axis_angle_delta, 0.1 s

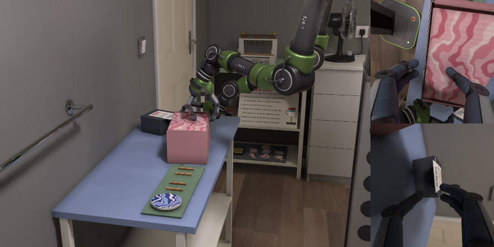R 633 -197 76, 97 7 -25, 26 -6 96, 30, tips 0 -25 146, 12 23 146, -12 23 147. L 491 1 149, -8 -2 -100, 96 26 -9, 53, tips 0 36 146, 12 -34 146, -12 -35 146. Base. Camera 29 1607 702, 30 -90 -33, -95 -31 -2

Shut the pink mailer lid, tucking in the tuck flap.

right position: 2.5 1.0 0.0; rotation: 0.06 0.05 -1.00 0.5; gripper: 2.2; thumb: 0.0 0.5 0.0; index: 0.0 -0.5 0.0; middle: 0.0 -0.5 0.0
left position: 1.4 1.9 2.5; rotation: 0.25 -0.64 0.72 1.4; gripper: 5.3; thumb: 0.0 0.0 0.0; index: 0.0 0.0 0.0; middle: 0.0 0.0 0.0
base: 0.0 0.0 0.0
